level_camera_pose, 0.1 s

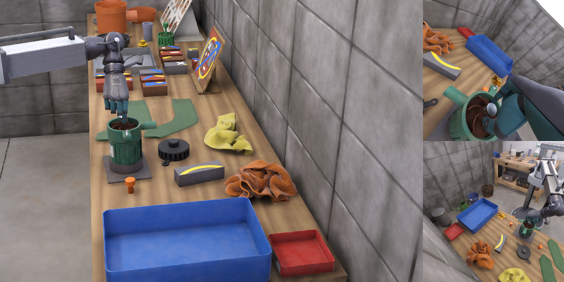R -269 803 1708, 0 100 1, 20 1 -98, 15, tips 15 24 122, 15 71 123, 6 36 87, -9 32 78, -19 32 70. Base. Camera 990, 1 46 89, 100 -1 0
R433701677500600501520501402015t500500500i500500500m500500500r500500500l500500500 B500500500

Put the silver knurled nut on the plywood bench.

R433701677499600500484500401015r500500499l500500501
